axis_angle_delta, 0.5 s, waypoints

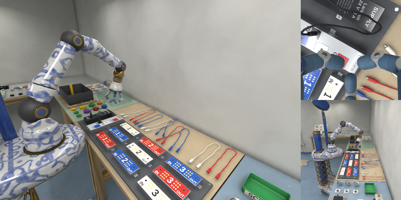R 481 146 142, -25 8 -96, 97 -5 -25, 21, tips 0 -19 133, 16 9 133, -16 9 133. Base. Camera 53 -718 538, 62 69 -37, 75 -66 1

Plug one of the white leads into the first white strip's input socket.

position: 3.9 1.5 -3.0; rotation: 0.33 0.02 0.94 51.7; thumb: 0.0 0.0 0.0; index: 0.0 0.0 0.0; middle: 0.0 0.0 0.0
base: 0.0 0.0 0.0
